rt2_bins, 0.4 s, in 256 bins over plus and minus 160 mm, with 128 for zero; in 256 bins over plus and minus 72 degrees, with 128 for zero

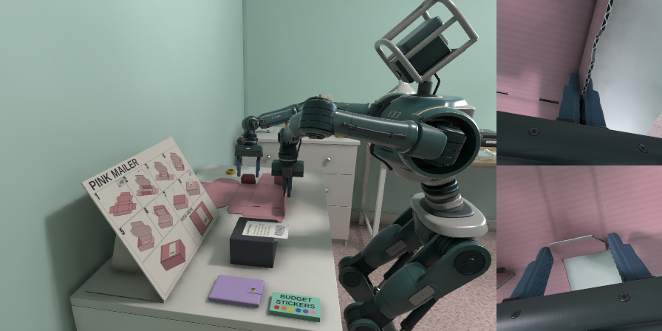R 605 -145 51, 1 28 -96, 100 -1 0, 66. L 434 3 37, 0 0 -100, -100 1 0, 3. Base. Camera 379 1068 483, 17 -94 -30, -98 -18 -1

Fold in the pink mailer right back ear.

0 125 114 135 112 128 128 70 128 128 128 128 128 128 255 128 128 128
